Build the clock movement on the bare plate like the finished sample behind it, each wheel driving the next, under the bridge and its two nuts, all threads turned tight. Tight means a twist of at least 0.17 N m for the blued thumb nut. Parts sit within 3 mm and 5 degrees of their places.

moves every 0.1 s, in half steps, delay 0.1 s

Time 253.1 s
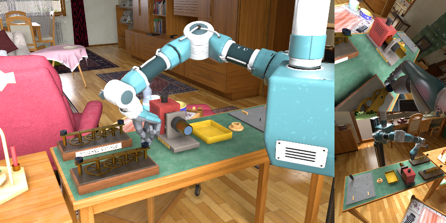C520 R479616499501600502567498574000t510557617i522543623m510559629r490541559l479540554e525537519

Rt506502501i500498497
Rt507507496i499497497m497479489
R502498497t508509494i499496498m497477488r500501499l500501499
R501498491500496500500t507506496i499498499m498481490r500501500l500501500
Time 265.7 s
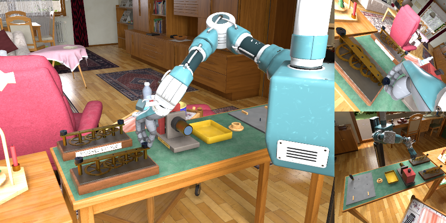C520 R481616498500600501432500573009t517532623i522562626m505551622r490543556l478542551e544531537

R492498490500488500500t500499500i500501500m500496497
R492498490500484500500t501499500i500501500m500498498
R494498491499482502500t502499500i500502500m500500498
R496496491499480502500t502499500i500502500m500502499
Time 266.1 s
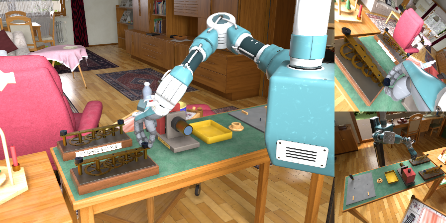C520 R480616498500600501425500567013t515528624i522564626m505549620r490543556l478542551e546532539

R497496489499484502500t501495500i500507500m501513502r500499502l500499502
R496496491499490502500t500489500i501510499m502525504r500499504l500499503
Rt499488500i501510499m502531505r501497505l501497504
Rt499493500i501506499m502529503r500499506l501499505
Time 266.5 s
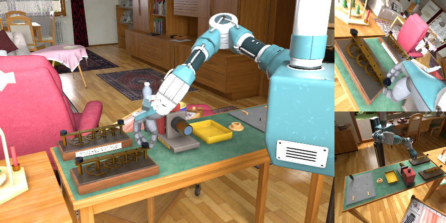C520 R479616497500600500421500561038t516519624i522574626m507571623r490541559l478540554e547532540

Ri501503500m500509502r500500504
Rm499497501r500500504l500500503
Ri501500500r500500502
Rt500501500m499495500r500500502l500500502
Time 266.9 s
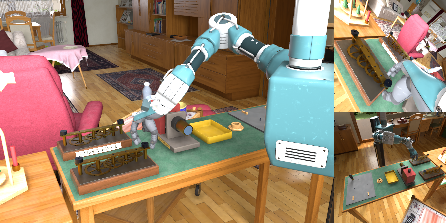C520 R479616497500600500420500561046t515517624i523577626m507579625r490540564l478539558e547532540

R503500499m500498500
Rr500500501
hold
hold
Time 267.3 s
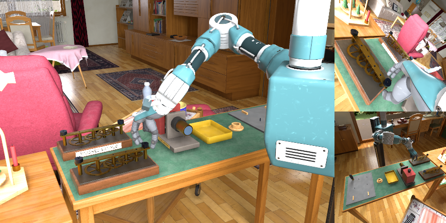C520 R480616497500600500421500561044t515517624i524576625m506576625r490541566l478539559e548532540

R501496498t500499500i500501500m500501500
R501488498t500494500i500507500m500507500
R501474498t500491500i500509500m500509500
R502452497e515468495
R503430492502502501500e519458493
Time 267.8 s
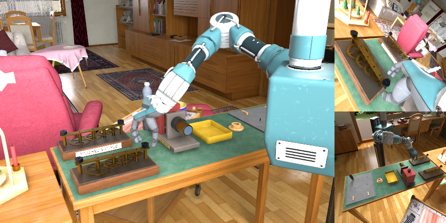C520 R480612497500600500421500561057t515511624i524583626m506583625r490541566l478539559e550529540

R509412482503508499500e516452486
R515408469501516498500e508450476
R521418454500526500500
R528434444500532500500
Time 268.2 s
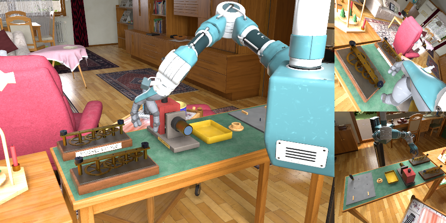C520 R482595493499600500425499567062t515508624i524585625m506585625r490541566l478539559e551519536

R532450437501534498500
R531456439499534497500
R529462442499532497500
R526468450500530500500e479468450
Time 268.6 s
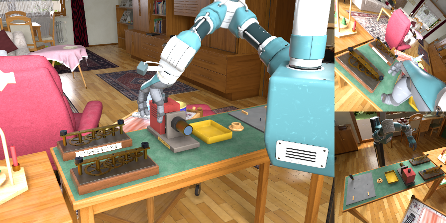C520 R487586483500600500441500581062t515508624i524585625m506585625r490541566l478539559e547513528

R519478462500522500500
R510486476501514498500
R505492489
hold
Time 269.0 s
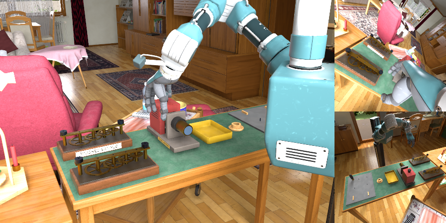C520 R491581475500600500455500589062t515508624i524585625m506585625r490541566l478539559e544508520

hold
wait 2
R500500496
R499500494
R497500493
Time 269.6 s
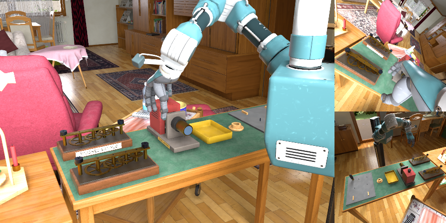C520 R491581475500600500455500589062t515508624i524585625m506585625r490541566l478539559e543507519

R499500494
hold
hold
hold
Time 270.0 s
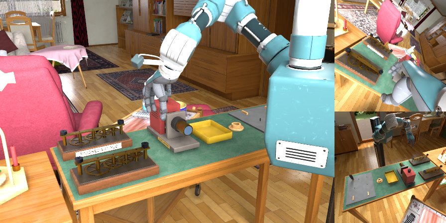C520 R491581474500600500455500589062t515508624i524585625m506585625r490541566l478539559e543507519

hold
hold
hold
hold
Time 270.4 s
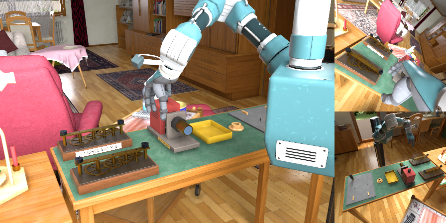C520 R491581474500600500455500589062t515508624i524585625m506585625r490541566l478539559e543507519

hold
hold
hold
hold
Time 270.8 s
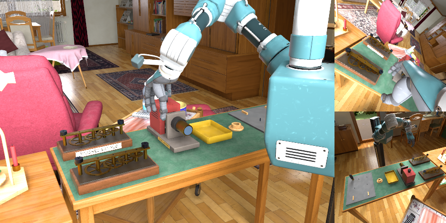C520 R491581474500600500455500589062t515508624i524585625m506585625r490541566l478539559e543507519

done
